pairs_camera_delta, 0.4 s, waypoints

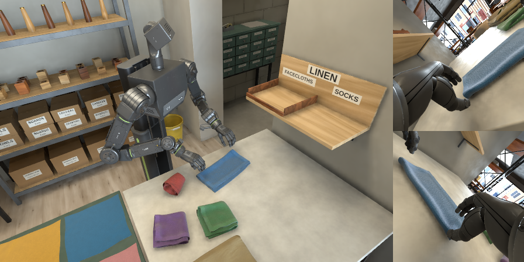R 13 187 1203, 38 82 42, 82 -10 -56, 40, tips 12 13 105, 18 66 105, 3 66 105, -11 66 102, -23 68 91. L 175 77 1327, 35 90 25, -55 -2 84, 41, tips 12 -13 104, 17 -66 105, 4 -66 105, -10 -67 102, -23 -68 92. Base. Camera 907, -8 -81 -58

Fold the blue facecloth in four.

R: position x=+4 y=-5 z=-4 rotation rx=+0.7 ry=-2.3 rz=+0.6 grip=-1 thumb thumb_x=+0 thumb_y=+0 thumb_z=+0 index index_x=+0 index_y=+0 index_z=+0 middle middle_x=+0 middle_y=+0 middle_z=+0 ring ring_x=+0 ring_y=-1 ring_z=+0 little little_x=+0 little_y=+0 little_z=+0 | L: position x=-1 y=-7 z=-4 rotation rx=+1.3 ry=-1.4 rz=+0.3 grip=+1 thumb thumb_x=+0 thumb_y=+0 thumb_z=+0 index index_x=+0 index_y=+0 index_z=+0 middle middle_x=+0 middle_y=+0 middle_z=+0 ring ring_x=+0 ring_y=+0 ring_z=+0 little little_x=+0 little_y=+0 little_z=+0
